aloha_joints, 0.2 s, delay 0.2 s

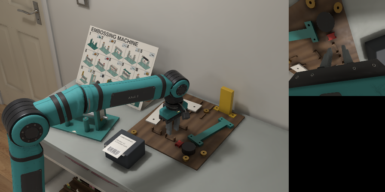R joints 42 3 98 2 79 -101, 528 -412 84, 2 3 -100, -85 53 0, 29. Base. Camera -660 -690 1117, 77 26 -58, 29 -96 -3
[0.737, 0.050, 1.715, 0.038, 1.383, -1.756, 0.27, 0.000, 0.000, 0.000]

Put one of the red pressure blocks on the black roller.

[0.762, 0.088, 1.741, -0.001, 1.313, -1.877, 0.27, 0.000, 0.000, 0.000]
